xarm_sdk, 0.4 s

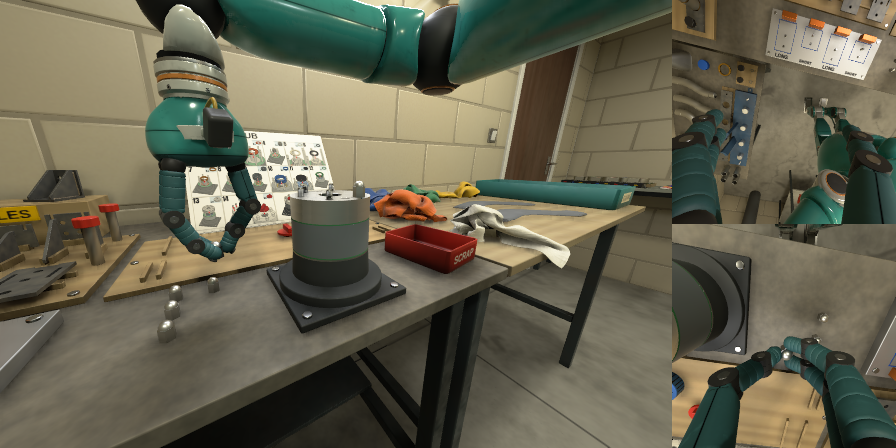R 452 -113 930, 0 0 -100, -4 100 0, 1, tips 0 -10 145, 12 8 147, -12 7 147. L 339 403 1263, 0 0 -100, 0 -100 0, 126, tips 0 75 145, 12 -74 147, -12 -74 147. Base. Head -40 15. Camera 175 -60 1019, 74 -62 -26, -64 -77 0
right.set_servo_cartesian([452.4, -112.7, 930.1, -179.8, -0.1, -177.8])
right.set_gripper_position(5)
right.move_thumb(0.0, -10.2, 145.1)
right.move_index(11.5, 7.9, 146.8)
right.move_middle(-11.5, 7.5, 146.8)
left.set_servo_cartesian([339.1, 402.9, 1262.8, -180.0, -0.2, 0.0])
left.set_gripper_position(850)
left.move_thumb(0.0, 75.1, 145.4)
left.move_index(11.5, -74.0, 146.6)
left.move_middle(-11.5, -74.0, 146.6)
base.move(0.0, 0.0, 0.0)
head.move(-40.0, 15.0)

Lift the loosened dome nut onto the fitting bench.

right.set_servo_cartesian([455.4, -104.3, 877.2, -180.2, 0.1, -190.1])
right.set_gripper_position(0)
right.move_thumb(0.0, -2.6, 141.7)
right.move_index(11.5, 2.7, 144.7)
right.move_middle(-11.5, 1.7, 144.4)
left.set_servo_cartesian([339.0, 402.8, 1262.9, -180.0, -0.2, 0.0])
base.move(0.0, -0.1, 0.0)
